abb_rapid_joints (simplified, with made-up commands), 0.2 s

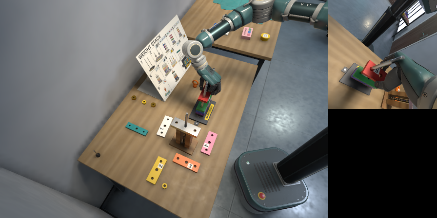R joints 72 58 -91 76 118 -91 -133, 465 -294 171, 7 12 -99, -81 58 1, 38, tips 15 12 125, 24 64 126, 6 65 126, -10 41 58, -20 38 54. Torso joints 765. Base. Camera 739 251 868, -6 -56 -82, -99 15 -4
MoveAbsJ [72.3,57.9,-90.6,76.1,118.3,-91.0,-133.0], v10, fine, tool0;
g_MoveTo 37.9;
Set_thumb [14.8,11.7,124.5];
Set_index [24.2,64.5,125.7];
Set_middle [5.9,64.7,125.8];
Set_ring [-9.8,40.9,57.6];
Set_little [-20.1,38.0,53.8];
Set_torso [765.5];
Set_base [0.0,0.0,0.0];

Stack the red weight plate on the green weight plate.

MoveAbsJ [67.9,55.6,-90.5,72.3,116.9,-88.0,-136.2], v300, fine, tool0;
g_MoveTo 22.9;
Set_thumb [17.7,47.4,116.4];
Set_index [21.7,46.5,119.5];
Set_middle [5.3,48.7,118.9];
Set_ring [-10.0,41.1,57.0];
Set_little [-19.3,37.9,54.2];
Set_base [0.1,-0.1,0.0];
